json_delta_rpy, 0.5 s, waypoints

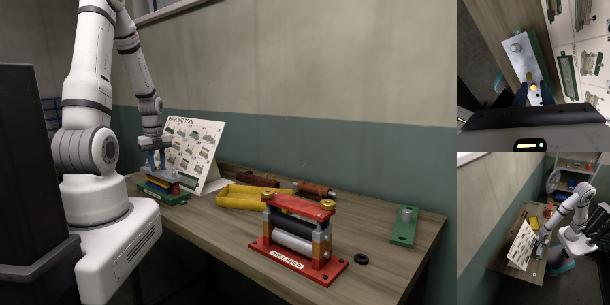R 426 15 100, 0 0 -100, 65 -76 0, 26. Base. Camera -494 -453 402, 95 20 -25, 20 -98 -5

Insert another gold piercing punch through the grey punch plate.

{"arm": {"position": {"x": -5.5, "y": -33.3, "z": 41.2}}, "base": {"forward": -0.1, "left": 0.0, "turn_left": 0.0}}
